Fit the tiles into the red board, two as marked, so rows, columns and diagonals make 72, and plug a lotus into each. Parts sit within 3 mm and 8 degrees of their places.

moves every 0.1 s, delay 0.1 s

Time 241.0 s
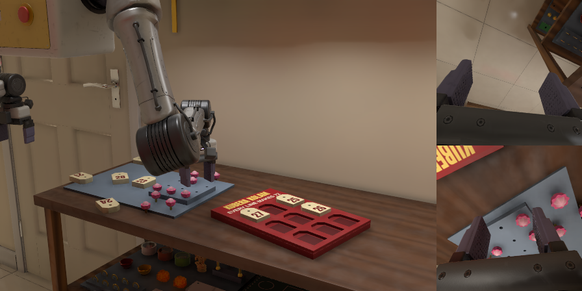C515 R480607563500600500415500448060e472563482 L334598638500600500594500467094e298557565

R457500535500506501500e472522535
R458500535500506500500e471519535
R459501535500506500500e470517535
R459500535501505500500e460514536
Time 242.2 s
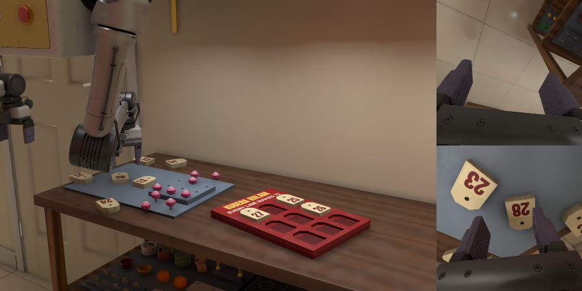C515 R427609606500600500404500471060e428574524 L334598638500600500594500467094e298557565

R488508509e506502508
R497503502e503501502
R501501499500501500500e501500499
hold
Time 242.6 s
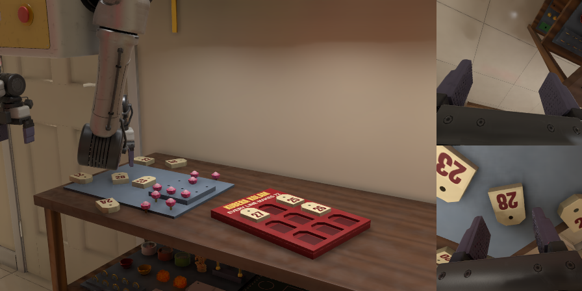C515 R423611610500600500404500472060e430574529 L334598638500600500594500467094e298557565

hold
R500510500e495499498
R500519499
R499520499
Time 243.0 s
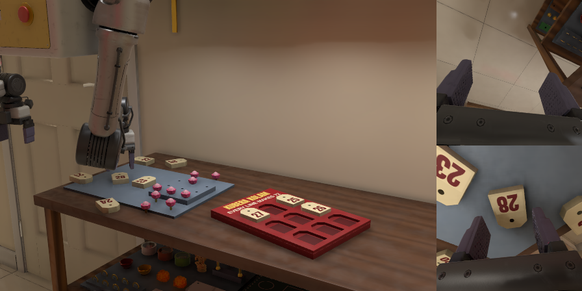C515 R423614610500600500404500473060e430574529 L334598638500600500594500467094e298557565

R500516500501500500479
R501510501
R501505500
hold
